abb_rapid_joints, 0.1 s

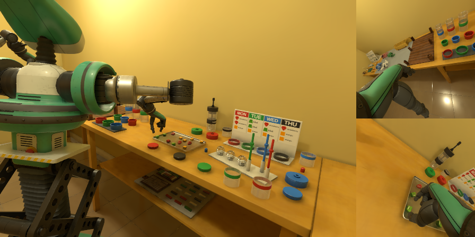R joints 100 79 -108 129 -137 83 -79, 443 -329 53, 0 1 -100, 73 -68 -1, 20, tips 15 22 124, 15 71 125, 6 43 75, -10 41 66, -21 39 59. L joints -10 83 63 123 90 -98 26, 379 382 341, 0 0 -100, -100 0 0, 96, tips 15 12 123, 21 -106 124, 4 -106 125, -13 -107 122, -28 -104 102. Torso joints 233. Base. Camera -580 -591 408, 96 13 -25, 15 -99 5
T_ROB_R: MoveAbsJ [99.8,78.6,-107.6,129.1,-136.7,82.6,-78.7], vmax, fine, tool0;
T_ROB_R: g_MoveTo 20.4;
T_ROB_R: Set_thumb [15.3,22.1,124.4];
T_ROB_R: Set_index [15.3,71.5,125.4];
T_ROB_R: Set_middle [6.3,43.5,74.6];
T_ROB_R: Set_ring [-9.9,40.7,66.0];
T_ROB_R: Set_little [-21.3,39.2,59.2];
T_ROB_L: MoveAbsJ [-10.4,82.6,62.6,122.6,90.2,-98.1,26.3], vmax, fine, tool0;
T_ROB_L: g_MoveTo 96.0;
T_ROB_L: Set_thumb [15.0,12.0,123.1];
T_ROB_L: Set_index [21.1,-105.7,124.2];
T_ROB_L: Set_middle [4.0,-106.2,125.3];
T_ROB_L: Set_ring [-12.5,-106.9,121.5];
T_ROB_L: Set_little [-28.1,-104.4,102.2];
Set_torso [233.0];
Set_base [0.0,0.0,0.0];

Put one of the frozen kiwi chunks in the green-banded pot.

T_ROB_R: MoveAbsJ [99.2,78.5,-107.9,129.0,-137.5,82.1,-78.3], vmax, fine, tool0;
T_ROB_R: g_MoveTo 20.8;
T_ROB_R: Set_thumb [15.2,21.9,124.4];
T_ROB_R: Set_index [15.2,71.7,125.5];
T_ROB_R: Set_middle [6.0,43.5,75.0];
T_ROB_R: Set_ring [-10.0,40.8,66.2];
T_ROB_R: Set_little [-21.1,39.2,59.0];
Set_base [0.0,0.2,0.0];
